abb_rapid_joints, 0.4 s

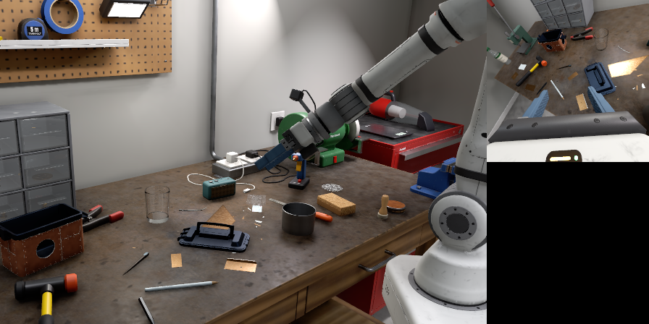R joints 36 -9 143 83 27 95, 446 -154 1155, 76 1 -65, -25 -92 -31, 77. Torso joints 556. Camera 466 849 1481, 3 -95 -31, -100 -4 4
MoveAbsJ [35.9,-9.2,142.7,83.4,27.4,95.2], vmax, fine, tool0;
g_MoveTo 77.4;
Set_torso [556.3];

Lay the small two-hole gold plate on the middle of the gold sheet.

MoveAbsJ [17.7,2.1,136.4,97.3,1.6,103.7], vmax, fine, tool0;
g_MoveTo 63.4;
